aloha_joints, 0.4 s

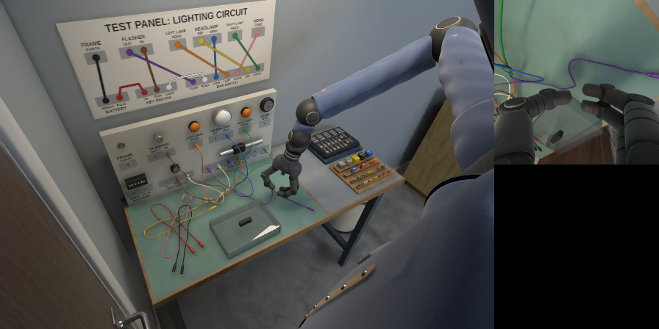R joints 103 58 -134 119 -45 -6 -65, 621 -329 76, 9 21 -97, -87 -45 -18, 15, tips 0 -19 158, 15 18 160, -15 18 160. Torso joints 867. Base. Camera 110 247 912, 57 -47 -68, -62 -79 3
[1.793, 1.020, -2.334, 2.070, -0.778, -0.111, -1.135, 0.10, 0.000, -0.019, 0.158, 0.015, 0.018, 0.160, -0.015, 0.018, 0.160, 0.867, 0.000, 0.000, 0.000]

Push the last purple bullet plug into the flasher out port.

[1.739, 1.055, -2.275, 2.065, -0.966, -0.094, -1.869, 0.10, 0.000, -0.019, 0.158, 0.015, 0.019, 0.160, -0.015, 0.019, 0.160, 0.868, 0.000, 0.000, 0.000]
